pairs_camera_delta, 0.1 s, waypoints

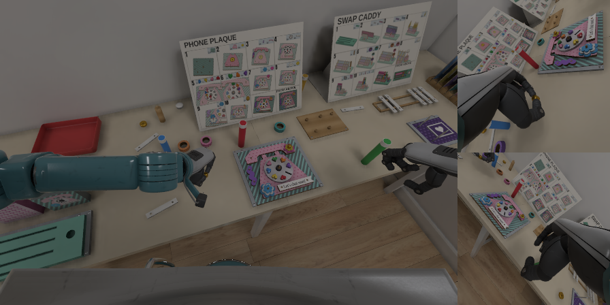R 392 57 481, 0 54 84, -50 -73 47, 17, tips 17 24 107, 17 70 107, 6 44 74. L -68 64 584, 0 53 85, -44 76 -48, 3, tips 19 -34 106, 19 -57 108, 7 -45 63. Base. Head 0 57. Camera 1388, 0 -54 -84

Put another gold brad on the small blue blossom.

R: position x=-1 y=+0 z=+1 rotation rx=+0.0 ry=-0.1 rz=+0.0 grip=+1 thumb thumb_x=+0 thumb_y=+0 thumb_z=+0 index index_x=+0 index_y=+0 index_z=+1 middle middle_x=+0 middle_y=+0 middle_z=+0 | L: position x=+76 y=+10 z=+3 rotation rx=+0.0 ry=+7.4 rz=+11.3 grip=-3 thumb thumb_x=+1 thumb_y=-11 thumb_z=-6 index index_x=+2 index_y=+12 index_z=-7 middle middle_x=+0 middle_y=+0 middle_z=+0 | base forward=+0 left=+0 turn_left=+0.0 | head pan=+0.0 tilt=-0.3
